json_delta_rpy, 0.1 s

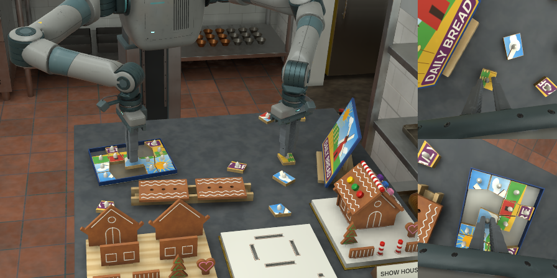R 632 -301 42, 0 0 -100, -100 -4 0, 11. L 758 156 38, 0 1 -100, 21 -98 -1, 22. Base. Camera 2128 -719 1048, -78 35 -52, 39 92 3

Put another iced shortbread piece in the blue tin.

{"right": {"position": {"x": -0.8, "y": 1.6, "z": -2.1}, "grip": 0.07}, "left": {"position": {"x": -0.1, "y": 0.4, "z": -1.9}}}
